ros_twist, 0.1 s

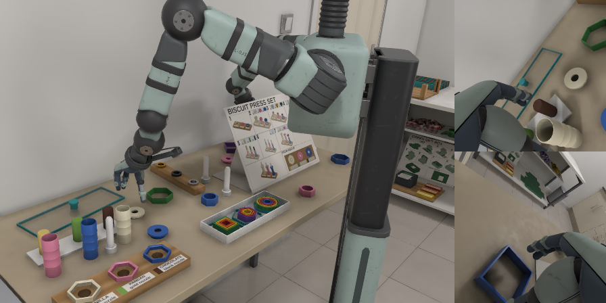R 281 -623 53, 1 1 -100, -88 -47 -1, 76, tips 13 -5 105, 20 84 105, 5 83 105, -9 34 55. L 500 194 147, -1 -1 -100, -86 51 0, 81, tips 12 9 104, 20 -87 105, 5 -88 105, -8 -34 55. Base. Camera 65 1129 681, 18 -91 -38, -97 -22 5

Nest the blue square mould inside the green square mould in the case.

right_twist: {linear: {x: -0.015, y: -0.017, z: -0.048}, angular: {x: -0.03, y: -0.01, z: 0.00}}
right_gripper: {position: 0.076}
right_thumb: {thumb_x: 0.000, thumb_y: 0.000, thumb_z: 0.000}
right_index: {index_x: 0.000, index_y: 0.000, index_z: 0.000}
right_middle: {middle_x: 0.000, middle_y: 0.000, middle_z: 0.000}
right_ring: {ring_x: 0.000, ring_y: 0.000, ring_z: 0.000}
left_twist: {linear: {x: 0.000, y: 0.000, z: 0.000}, angular: {x: 0.00, y: 0.00, z: 0.00}}
left_gripper: {position: 0.081}
left_thumb: {thumb_x: 0.000, thumb_y: 0.000, thumb_z: 0.000}
left_index: {index_x: 0.000, index_y: 0.000, index_z: 0.000}
left_middle: {middle_x: 0.000, middle_y: 0.000, middle_z: 0.000}
left_ring: {ring_x: 0.000, ring_y: 0.000, ring_z: 0.000}
cmd_vel: {linear: {x: 0.000, y: 0.000}, angular: {z: 0.00}}
